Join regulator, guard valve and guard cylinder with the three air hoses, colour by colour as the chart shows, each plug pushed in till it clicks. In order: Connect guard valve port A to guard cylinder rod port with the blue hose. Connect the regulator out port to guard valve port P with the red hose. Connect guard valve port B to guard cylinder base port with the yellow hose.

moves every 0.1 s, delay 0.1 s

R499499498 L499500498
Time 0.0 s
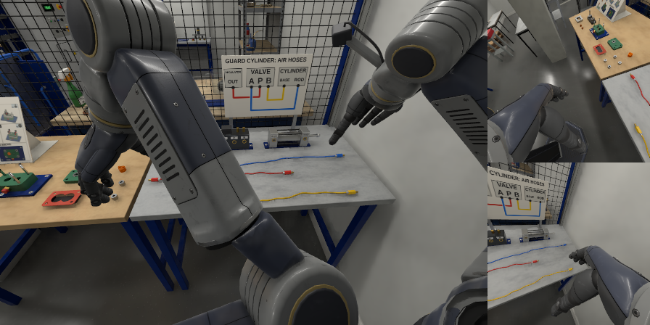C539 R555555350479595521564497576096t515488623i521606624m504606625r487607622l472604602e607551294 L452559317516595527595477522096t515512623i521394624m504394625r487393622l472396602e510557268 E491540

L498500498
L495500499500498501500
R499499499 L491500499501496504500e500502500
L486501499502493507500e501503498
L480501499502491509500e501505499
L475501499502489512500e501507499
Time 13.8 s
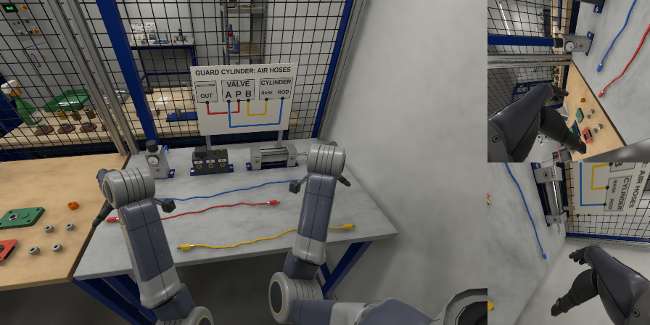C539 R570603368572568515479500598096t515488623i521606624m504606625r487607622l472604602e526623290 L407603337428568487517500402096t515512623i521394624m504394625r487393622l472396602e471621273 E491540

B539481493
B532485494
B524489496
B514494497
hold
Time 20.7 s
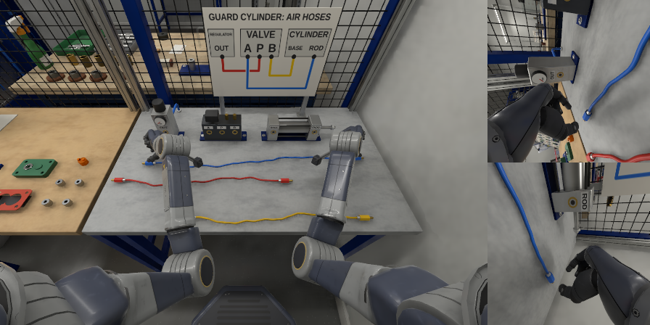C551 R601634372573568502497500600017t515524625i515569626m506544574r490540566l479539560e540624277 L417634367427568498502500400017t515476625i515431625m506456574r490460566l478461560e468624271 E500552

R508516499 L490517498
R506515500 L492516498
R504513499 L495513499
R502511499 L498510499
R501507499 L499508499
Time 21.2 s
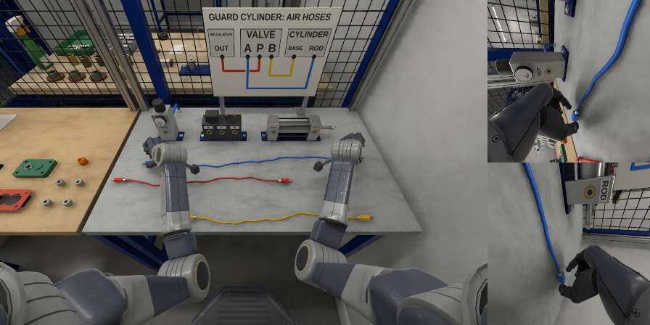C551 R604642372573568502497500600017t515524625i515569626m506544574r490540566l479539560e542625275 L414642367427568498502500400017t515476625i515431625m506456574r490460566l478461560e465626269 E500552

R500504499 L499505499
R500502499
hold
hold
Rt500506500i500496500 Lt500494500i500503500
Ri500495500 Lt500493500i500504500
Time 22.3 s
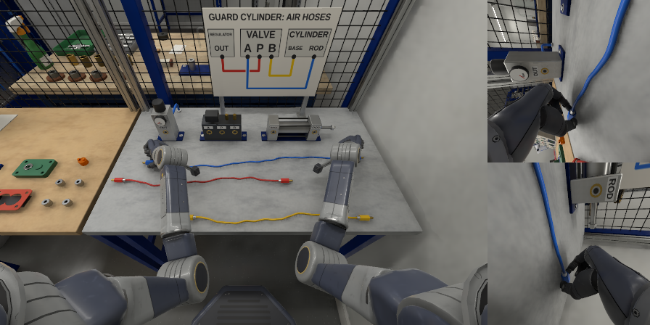C551 R604644372573568502497500600006t515532625i515562626m506544574r490540566l479539560e542626275 L413644367427568498502500400006t515467625i516436625m506456574r490460566l478461560e465626269 E500552

Rt501510496i502489496m500500498r500500498l500500498 Lt501493498i501506498m500500499r500500499l501500499
Rt501516494i502484493m500500497r500500497l501500497 Lt501487495i502513496m500500497r500500497l501500497
Rt501518493i502484493m500500497 Lt502483493i503517494
Rt502518494i503484494m500500497r500500497l501501497 Lm500500497r500500497
Rm500500497r500500497 Lt502484494i502517494m500500497r500500497l500500498
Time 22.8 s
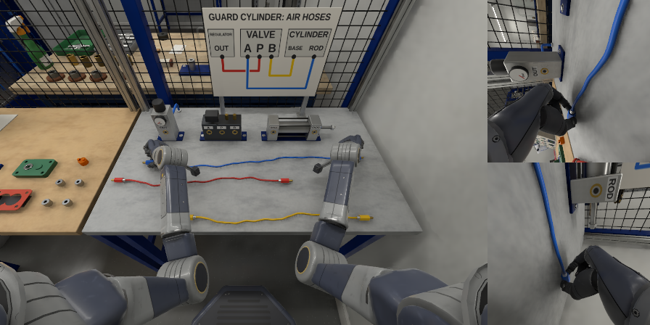C551 R604644372573568502497500600004t515533624i516560625m506544571r490540563l479539557e542626275 L413644367427568498502500400003t515465624i516438625m506456571r490460563l479461557e465626268 E500552

Ri503483494m500500497l500500498 Lt502484495m500500497l501500498
Rm500500497r500500497l500500498 Lm500500497r500500497l501499498
Lm500500497r500500497l500499498
Rm500500497r500501497l500501498
Lm500500497r500499497l500500498
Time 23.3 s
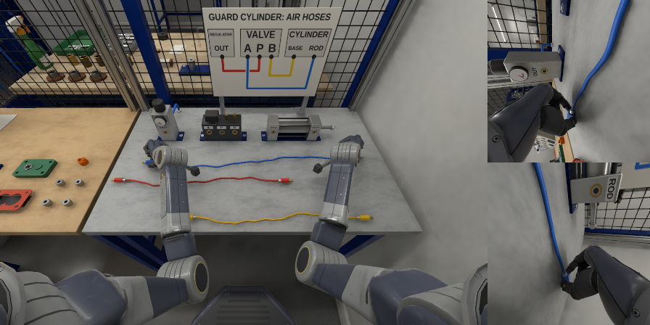C551 R604644372573568502497500600004t515533624i516560625m506544567r490540559l479540553e542626275 L413644367427568498502500400003t515465624i515438625m506456567r490460559l479460554e465626268 E500552

R499498499m500500497r500501498l500501498 L500498499
R499496499500499500500 L500496499500501500500m500500497l500499498
R498492499500497500500 L501492499500503500500
R498486498500495500500m500501498r500501499l500501499 L502486498500505500500m500499498r499499499
R497481497500494500500e498499503 L504481498500507500500
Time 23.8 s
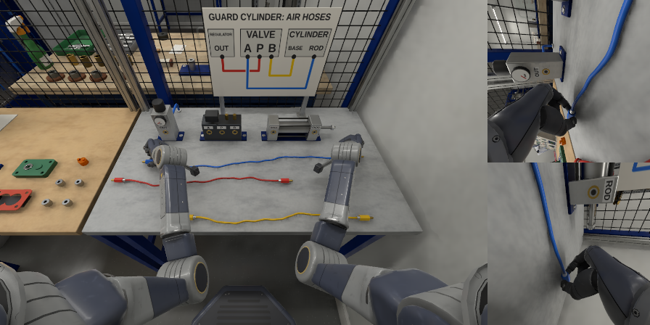C551 R604642372573568504494500600004t515533624i516560625m506544564r490541557l478541551e542626274 L414642367427568500499500400003t515465624i515438625m506456563r490459557l478459551e464626268 E500552

R495479497500491501500 L506479499500510500500
R493480498500488501500t503517494r499502499 L508481500500512500500r500498499
R494483497500486500500 L510483500500515500500
R492485497500484500500 L511485500500518500500
R492486497500482500500 L512486500500519500500
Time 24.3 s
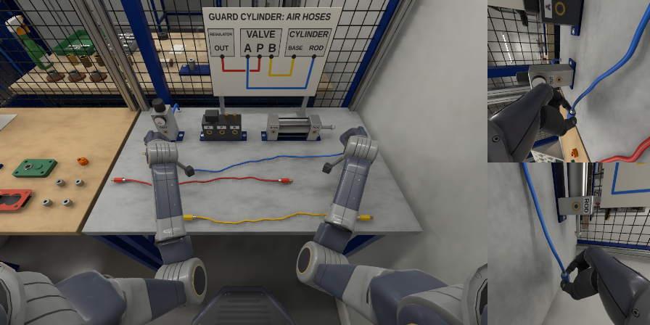C551 R600631371570568520473500596004t516533624i516560625m506545562r490543555l478542551e544626274 L418631368429568517477500403003t515465624i515438625m506455562r490457556l478458551e462627266 E500552

R492486497500482500500 L512486501500518499500
R492486497500482500500 L512486501500518499500
R492486498500482500500 L512486501500519500500
R492486498500483501500 L512486501500519500500
R492487498500483501500 L513487502500519500500
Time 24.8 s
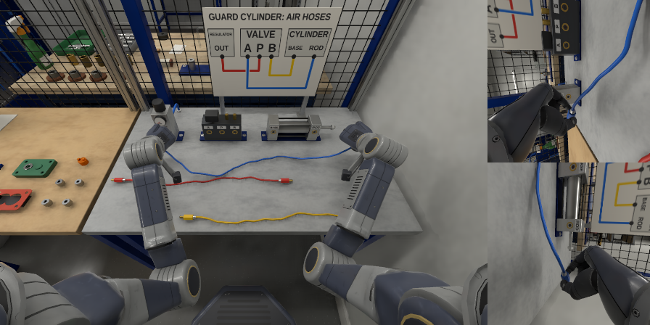C551 R596625371561568540445500584004t516533624i516560625m506545562r490543555l478542551e547626274 L425625370438568539447500415003t515465624i515438625m506455562r490457556l478458551e460628267 E500552

R489489500500482500500 L516490502500519500500
R487493501500482500500 L519494503500518499500e501496509
R485498502500482500500 L522497504500518499500
R483500504500482500500 L525500505500519500500
R482500505500483501500 L526501505500519500500
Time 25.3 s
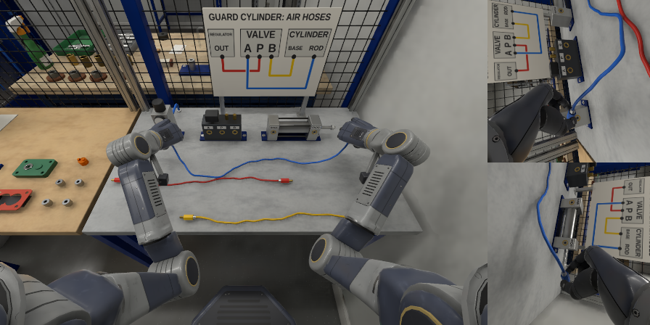C551 R588621373543568560419500558004t516533624i516560625m506545562r490543555l478542551e552624279 L437620373457568559419500441003t515465624i515438625m506455562r490457556l478458551e459626272 E500552

R482500504500483501500 L526501506500519499500
R482500504500482500500 L525500506500519499500
R482501504500482500500 L525500505500519500500
R482501505500482500500 L525500505500518500500
R483501505500483500500 L525501506500518499500
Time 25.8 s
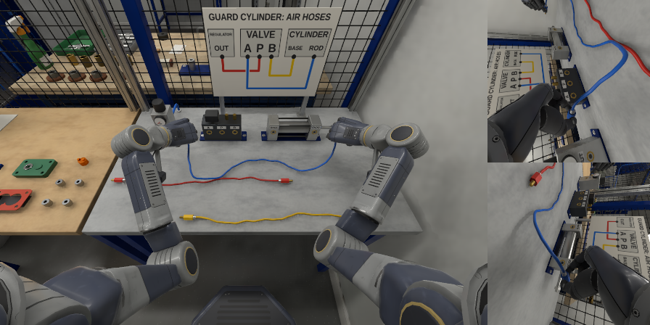C551 R577621376521568570404500528004t516533624i516560625m506545562r490543555l478542551e555621284 L452621377481568571403500474003t515465624i515438625m506455562r490457556l478458551e458624277 E500552

R483500505500483501500e503490515 L524501506500518499500
R484500504500484501500 L522500505500517500500
R487499503500488500500 L517500504500513500500
R492500501500493500500 L510500502500508500500
R496499499500496500500 L505499500
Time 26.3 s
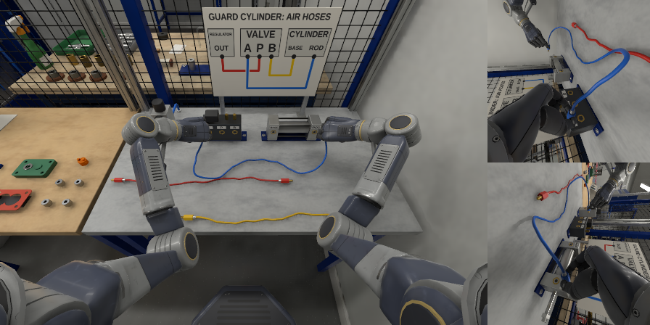C552 R569622379501568573400500501004t516533624i516560625m506545562r490543555l478542551e556617289 L464622380502568573400500503004t515465624i515438625m506455562r490457556l478458551e458620284 E500552

R499499499 L501499499500501499500
hold
hold
hold
hold
hold
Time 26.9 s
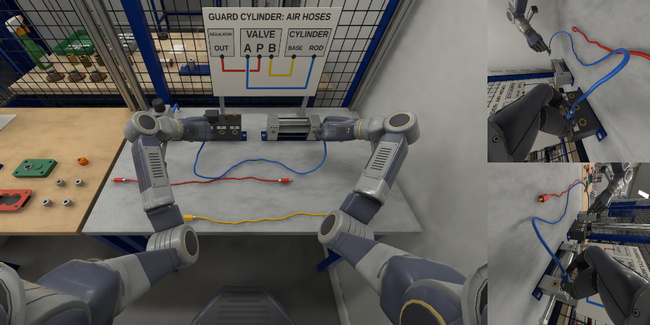C552 R568622380499568573400500499004t516533624i516560625m506545562r490543555l478542551e557617290 L465622380504568573400501505004t515465624i515438625m506455562r490457556l478458551e458620284 E500552

hold
hold
R499504501499501500500 L500505501501499501500e504499500
R499510505 L500511505
R499516508499501500500 L501517508501499500500
R499519510498501500500 L500520510501498500500
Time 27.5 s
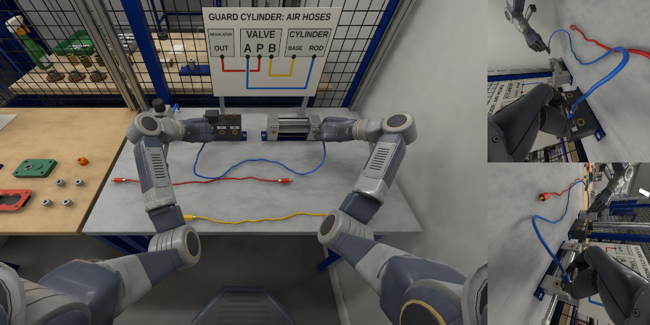C551 R568624381499569572400500500004t516533624i516560625m506545562r490543555l478542551e557617290 L465624382503568573400500504004t515465624i515438625m506455562r490457556l478458551e459620284 E500552

R498517509498501500500 L500518509501498500500
R499512506 L500513506501498500500
R499505502 L499506502
hold
R500499499 L499499499
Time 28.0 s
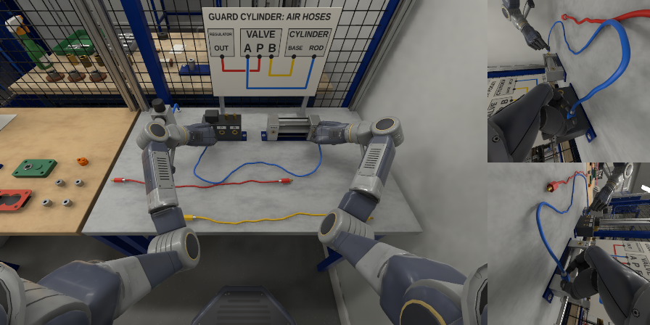C552 R568632385500571571400500501004t516533624i516560625m506545562r490543555l478542551e557616290 L465632386500567574400500501004t515465624i515438625m506455562r490457556l478458551e458621282 E500552

hold
hold
hold
L500499499
hold
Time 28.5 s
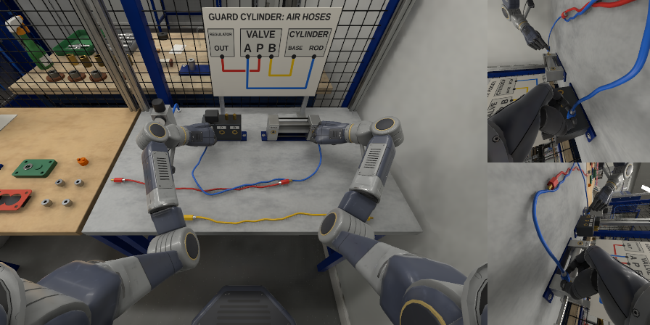C552 R568632385500571571400500501004t516533624i516560625m506545562r490543555l478542551e557616290 L465632386500567574400500501004t515465624i515438625m506455562r490457556l478458551e458621282 E500552

hold
hold
hold
hold
hold
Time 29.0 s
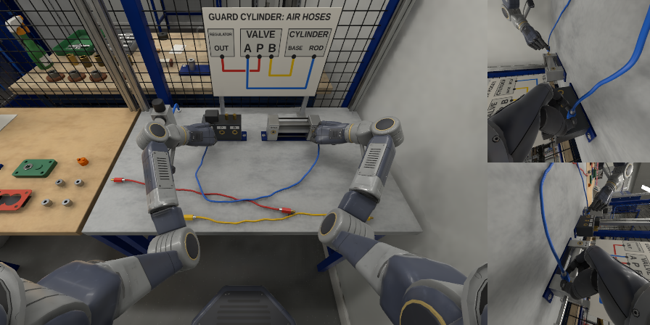C552 R568632385500571571400500501004t516533624i516560625m506545562r490543555l478542551e557616290 L465632386500567574400500501004t515465624i515438625m506455562r490457556l478458551e458621283 E500552

hold
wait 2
R499499499
hold
R499499499499500500500
R500499500 L500499500499500500500
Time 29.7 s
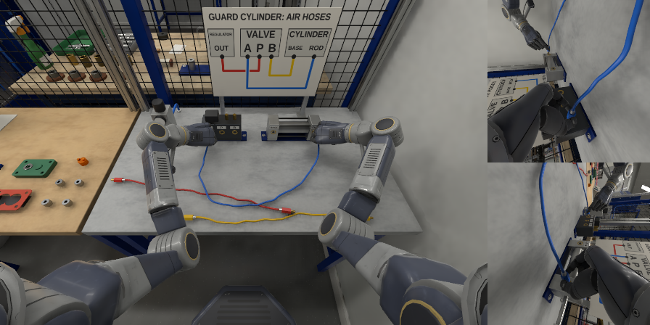C551 R568632385500571571400500501004t516533624i516560625m506545562r490543555l478542551e557616290 L465632386500567574400500501004t515465624i515438625m506455562r490457556l478458551e458621283 E500552

R500499502498500500500 L500498503497500500500
R500499504 L500498505497499500500
R499499506499499500500 L500499506498499500500
R499499505 L500499505
R500498504 L500499504
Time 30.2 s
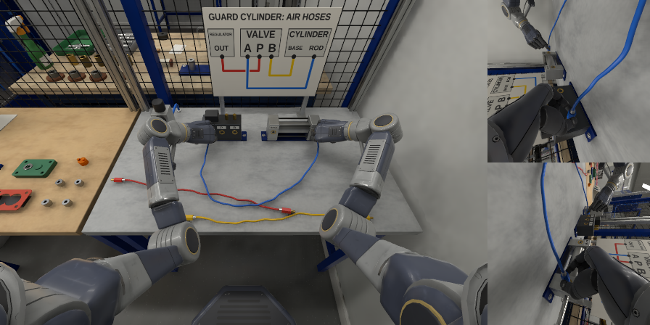C551 R568632387500573569400500500004t516533624i516561625m506545562r490543555l478542551e558614293 L465632388500570572400500500004t516465624i515438625m506455562r490457556l478458551e458619286 E500552

R500499503 L500500503t499484494
hold
L499499502
hold
hold
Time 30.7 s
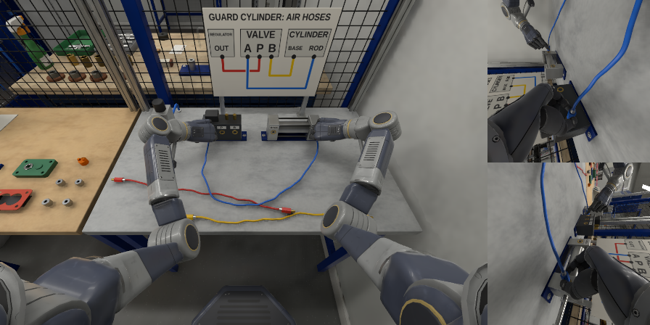C551 R568632389500573569400500500004t517534624i516561625m506545562r490543555l478542551e558613294 L465632390500570571400500500003t516465624i515438625m506455562r490457556l478458551e458618287 E500552

L500499501
R501499502t503524491i504475490m500500501r500500501 L500499502t501476491i505524490m500500501r500500501
R501499504t503529488i505471486 L500499504t501472488i505528487
R502499507i505470486 L499499507t501471487i505529486
R502499508 L499499509
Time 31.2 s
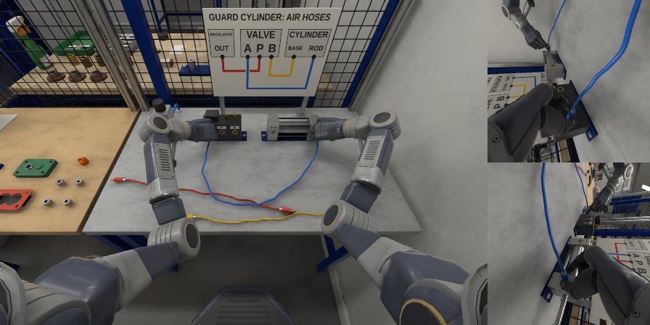C551 R568632390499573569400499500003t517534624i516561625m506545563r490543556l478542551e559612296 L465632391500570571400500500003t517465624i517439625m507455563r490457556l478458551e458618289 E500552

R502499509r500500499 L499499510r500500499
R502500510 L499500511
R503500511 L498501511
R503500511 L498500510
L498501510t501471487i502528487m500500499
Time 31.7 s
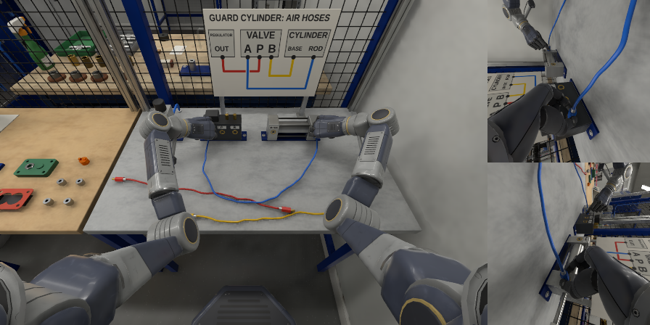C551 R568632393499573568400499499003t518535624i517561626m506545563r490543556l478542550e560610298 L465632393500570571400500500002t517464624i519438625m506455563r490457556l478459551e458616292 E500552

R503500507 L499501509
R502500503 L499501505
R501500499 L500501501
R501500499 L500501501
hold
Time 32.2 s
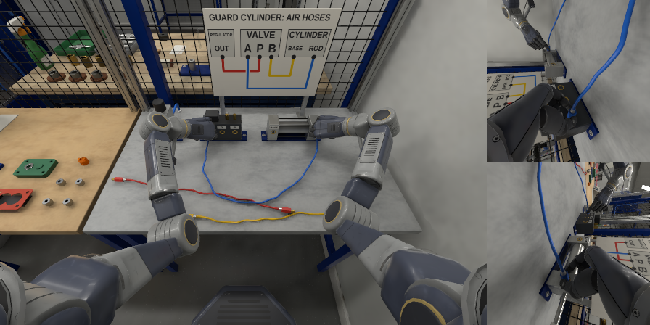C551 R568632391499573569400499500003t518535624i517561626m506545563r490543556l478542550e559611296 L465632392500570571400500500002t517464624i517438625m507455562r490457556l478459551e458617290 E500552

L500500502
Rt501528488i505469485
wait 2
R501499499 L500500500
R501499498 L500500498
R501499500 L500500499500500499500
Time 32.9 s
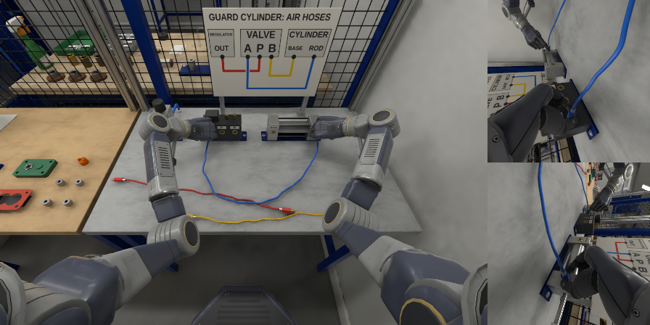C551 R568632391499573569400499500003t516535624i515561625m506545563r490543556l478542550e559612295 L465632391500570572400500500002t516464624i517438625m507455562r490457556l478459551e458618288 E500552

R501499501t502522492i505476490 L500500501t503478491i503522491
R501499502t500508498i501492498 L500500502t501492498i501508498
Rt500499500i500501500 Lt500501500i499499500
Rt500498500i500502500 Lt499502500i499498500
R501499501t500497500i500503500 Lt499503500i499497500
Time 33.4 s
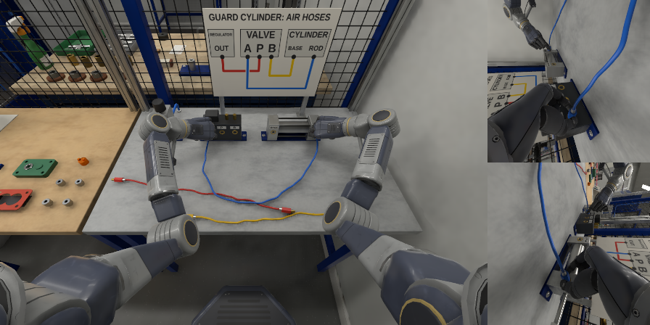C551 R568632391500573569400499500006t516533624i515563626m506545563r490543556l478542550e559611296 L465632392500570571400500500006t517467624i518436625m507455562r490457556l478459551e458617289 E500552

Rt500496500i500503500 Lt500504500i500496500
Rt499492500i500507500m500498503r500498504l501498503 Lt499509500i498493500m500501505r500502504l500501501
Ri500506499m500499503r500499504l500499503 Lt499507500i498497500m500502507r500501504l501502505
Ri500503500m500499507r500498507l500499504 Lm500501508r500502507l500501504
Rm500500506r500500504l500499503 Lm500500506l500501503
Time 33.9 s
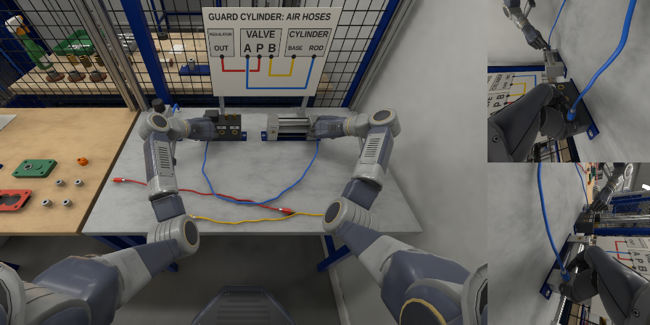C551 R568632391500573569400500500017t515525624i515571625m506544567r490541560l478541554e559612295 L465632392500570572400500500016t515475624i516431625m507457569r490459560l479460555e458617289 E500552

R499499499i500499500m500500506r500500504l501498504 L500499499m500500502r500500503l500500502
R498496497500501500500m500500504r500500502 L500495497500499500500m500500502r500500502
R497491495499503500500r500500502l501499503 L500490495500497501500m500500502r500500502l500500502
R498485493499505500500m500500502r500500502 L499485493500495501500
R497480492500507500500r500500501 L499480492500492500500m500500502r500500502l500500502
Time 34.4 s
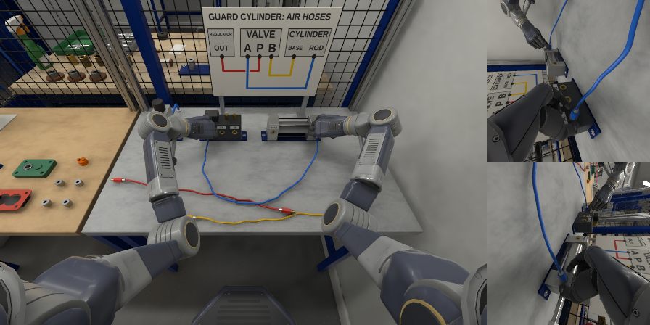C552 R568629390502573568400499503017t515524624i515570625m507543573r490541565l479539558e558612295 L465629390498570571400500497016t515475624i516431625m507457573r490459565l478460557e458618288 E500552

R495481489500510500500r500499501l500500501 L496481490500490500500
R492484486500513500500 L492485489501488500500l501500501e507504491
R488491481500516500500 L485491487501486500500
R484496477500517500500 L479496486500485500500l501500501
R482499474500518500500 L476500485500484501500
